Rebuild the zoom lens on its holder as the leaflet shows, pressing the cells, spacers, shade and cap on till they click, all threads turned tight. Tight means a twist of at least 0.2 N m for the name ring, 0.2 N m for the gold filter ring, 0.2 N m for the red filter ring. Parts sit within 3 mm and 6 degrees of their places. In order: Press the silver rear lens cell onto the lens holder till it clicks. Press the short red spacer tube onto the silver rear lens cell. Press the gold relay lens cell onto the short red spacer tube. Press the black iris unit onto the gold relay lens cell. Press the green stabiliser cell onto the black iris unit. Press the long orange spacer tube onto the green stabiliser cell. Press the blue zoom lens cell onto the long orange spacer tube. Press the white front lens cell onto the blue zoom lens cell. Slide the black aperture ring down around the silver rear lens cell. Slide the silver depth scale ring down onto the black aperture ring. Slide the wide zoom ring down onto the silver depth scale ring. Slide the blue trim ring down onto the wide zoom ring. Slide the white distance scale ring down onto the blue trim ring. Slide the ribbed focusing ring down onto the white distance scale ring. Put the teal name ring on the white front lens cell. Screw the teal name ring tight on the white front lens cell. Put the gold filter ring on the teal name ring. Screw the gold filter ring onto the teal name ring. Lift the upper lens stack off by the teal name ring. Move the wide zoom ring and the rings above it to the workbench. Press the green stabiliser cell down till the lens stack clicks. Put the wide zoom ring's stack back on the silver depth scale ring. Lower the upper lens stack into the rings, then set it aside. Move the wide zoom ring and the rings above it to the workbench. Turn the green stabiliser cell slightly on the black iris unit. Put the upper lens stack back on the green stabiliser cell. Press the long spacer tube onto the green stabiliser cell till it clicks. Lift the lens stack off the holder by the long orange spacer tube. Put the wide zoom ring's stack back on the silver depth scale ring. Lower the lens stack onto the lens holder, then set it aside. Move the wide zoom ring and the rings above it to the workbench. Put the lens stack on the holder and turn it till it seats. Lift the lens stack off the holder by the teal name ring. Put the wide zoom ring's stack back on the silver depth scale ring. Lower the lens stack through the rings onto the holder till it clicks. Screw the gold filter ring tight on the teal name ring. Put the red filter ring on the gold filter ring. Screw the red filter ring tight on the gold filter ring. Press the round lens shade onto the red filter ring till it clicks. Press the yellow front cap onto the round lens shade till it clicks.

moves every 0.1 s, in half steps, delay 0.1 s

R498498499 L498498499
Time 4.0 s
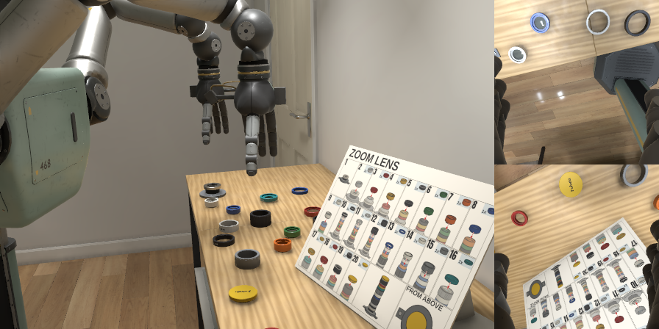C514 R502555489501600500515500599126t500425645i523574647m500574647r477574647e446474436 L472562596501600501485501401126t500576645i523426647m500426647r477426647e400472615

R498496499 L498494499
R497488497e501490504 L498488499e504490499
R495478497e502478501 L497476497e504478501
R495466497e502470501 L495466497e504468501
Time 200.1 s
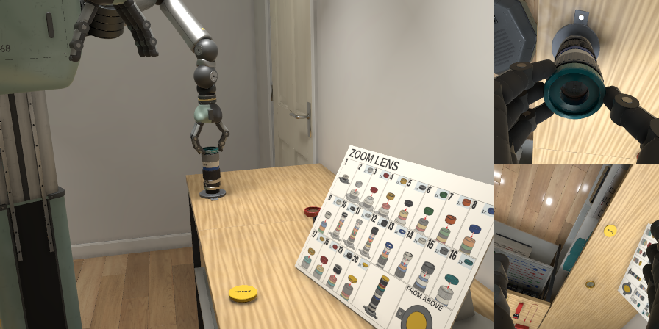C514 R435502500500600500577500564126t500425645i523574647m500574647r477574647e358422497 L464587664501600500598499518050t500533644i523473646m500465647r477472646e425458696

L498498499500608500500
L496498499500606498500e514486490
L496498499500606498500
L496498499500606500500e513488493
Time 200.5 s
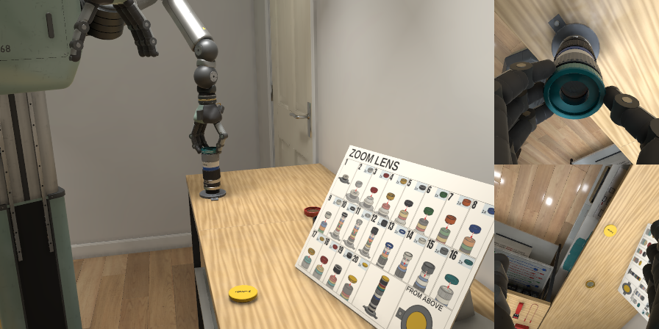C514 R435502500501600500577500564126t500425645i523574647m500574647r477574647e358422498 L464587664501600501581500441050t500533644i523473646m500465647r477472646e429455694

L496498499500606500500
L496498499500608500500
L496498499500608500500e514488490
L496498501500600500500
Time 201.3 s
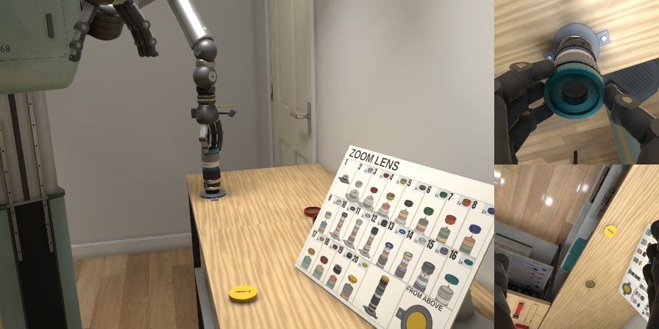C514 R435502500501600500577500564126t500425645i523574647m500574647r477574647e358422498 L464587663500600501475501403050t500533644i523473646m500465647r477472646e434450690

L498498500500498498500t500489498m500511498r500504499
L498498500500496498500t500496500i500501500m500504500r500501500
Lt500501500i500499500m500499500r500499500
L496498501500496500500
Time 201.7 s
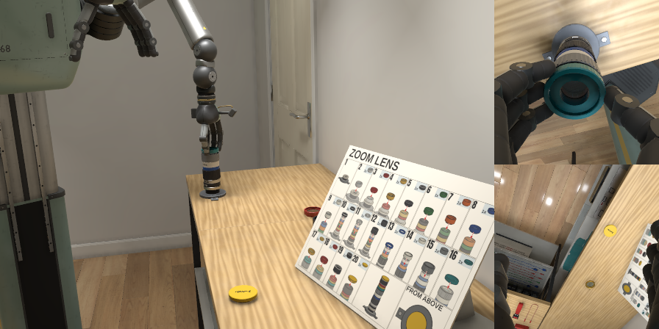C514 R435502500501600500577500564126t500425645i523574647m500574647r477574647e358422498 L464587663501600501477501403052t500533645i523472646m500464647r477471646e434450690

L498498500500484500500i500499500m500499500r500499500
L498498500500468500500t500501500i500498500m500499500r500499500
L498498500500438500500t500503500i500496500m500497500r500497500e492512508
L498498500500410500500t500507500i500491500m500493500r500491500
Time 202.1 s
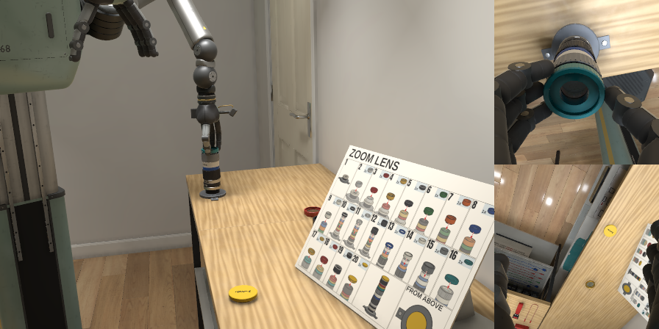C514 R435503500500600500577500564126t500425645i523574647m500574647r477574647e358422498 L464587663501600501495501400056t500535645i523471646m500462647r477470646e434450691

L499498502500398500500t500510500i500488501m500491500r500488501e486516511
L499498502500396500500t500508500i500489501m500494500r500490500
L498498500500396500500m500498499r500494500
L498498500500394500500m500501500e488516511
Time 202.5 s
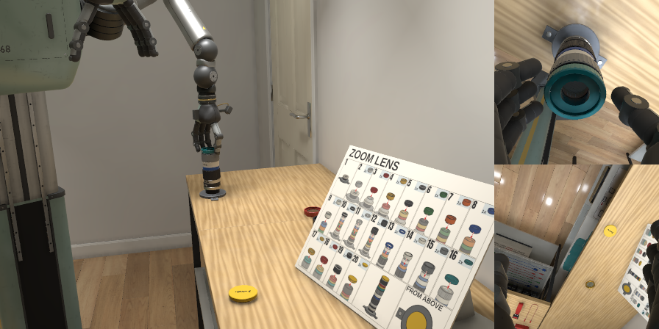C514 R435502500501600500577500564126t500425645i523574647m500574647r477574647e358422498 L464587664501600500558500418070t500543645i523460647m500455647r477460647e430453693

L496498501500396500500m500502500
L496498501500394500500m500502500e484518512
L497498503500396500500
L497498503500396500500e488518509
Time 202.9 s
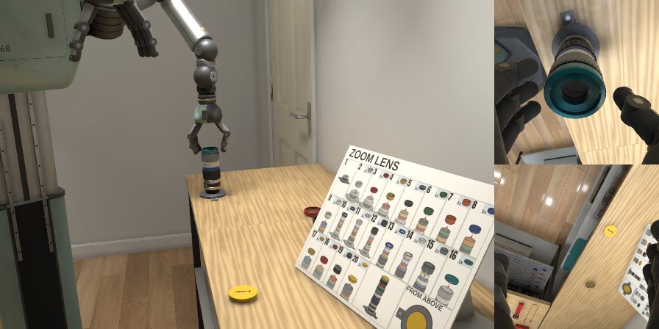C514 R435503500500600500577500564126t500425645i523574647m500574647r477574647e358422498 L464587664501600500599499485071t500544645i523457647m500456647r477457647e427457695

L496498501500396500500
L496498501500396500500e491518506
L496498501500396500500
L496498501500396500500e489520507
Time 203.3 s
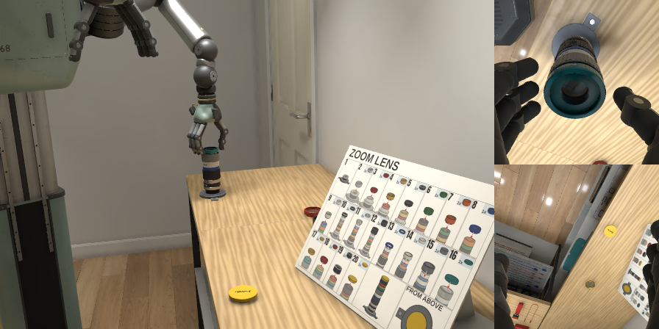C514 R435502500501600500577500564126t500425645i523574647m500574647r477574647e358422497 L464587664501600500580499560070t500545645i523457647m500457647r477457647e424460697

L496498499500396500500
L496500501500396500500e489522507
L496500501498396500500
L496498499498396500500e485522508
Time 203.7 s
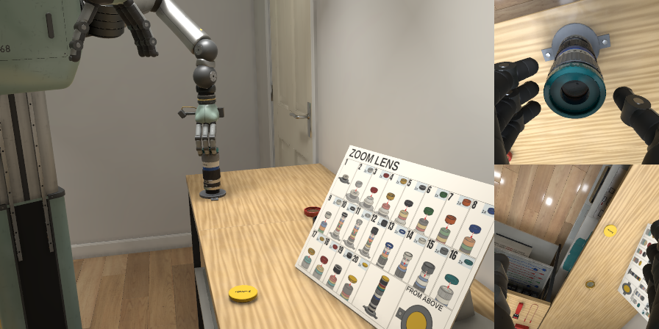C514 R435503500501600500577500564126t500425645i523574647m500574647r477574647e358422498 L464587664501600501503499600070t500545645i523457647m500457647r477457647e421464699

L494498499500396502500
L496498499500396502500e489522507
L498498499500396500500
L498498499500396500500
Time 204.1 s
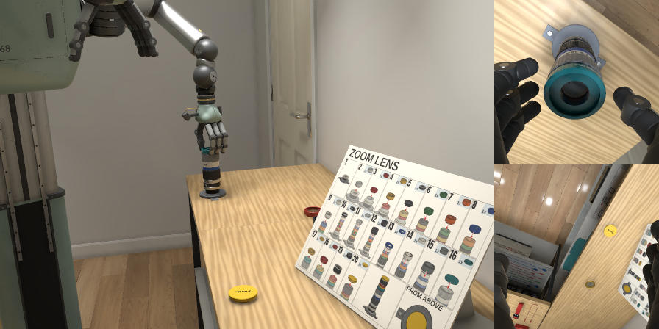C514 R435503500501600500577500564126t500425645i523574647m500574647r477574647e358422498 L463587664500600500431500572070t500545645i523457647m500457647r477457647e417468701

L496498499500398500500e489520505
L498498499500398500500t500498500i500502500m500502500r500502500
L498498499500394500500i500501500m500501500r500501500e491522504
L498500499500402502500t500492500i500504500m500504500r500504500
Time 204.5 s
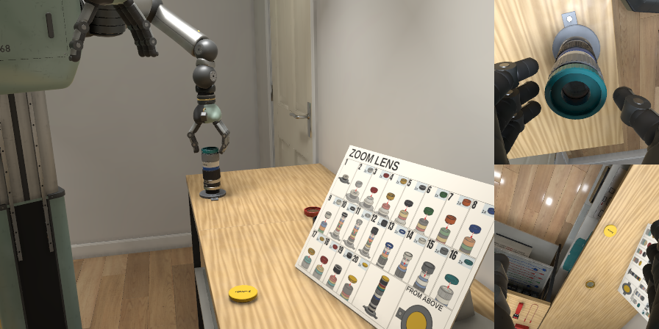C514 R435502500501600500577500564126t500425645i523574647m500574647r477574647e358422498 L464587664501600500400501502069t500544645i523458647m500457647r477458647e415472702

L498500499500438500500t500499500i500500499m500501500r500501500
Lt500494500i500503500m500503500r500503500
L498496500500498500500t500502500i500499500m500501500r500499500
Li500500501r500499500
